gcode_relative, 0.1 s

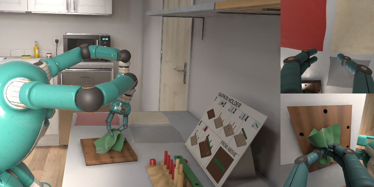R 444 -205 90, -28 -1 -96, -96 -3 28, 0, tips 0 -12 146, 12 4 147, -12 5 147. L 541 206 144, -1 1 -100, 100 1 -1, 52, tips 0 35 145, 12 -34 146, -12 -34 146. Base. Camera 310 -1509 559, 18 96 -22, 98 -18 3

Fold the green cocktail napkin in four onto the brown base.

T1 G91 G1 X-0.8 Y-3.4 Z7.9 A-0.1 B-1.7 C-0.9 S0.0
T2 G91 G1 X0.0 Y0.0 Z0.0 A0.0 B0.0 C0.0 S52.5
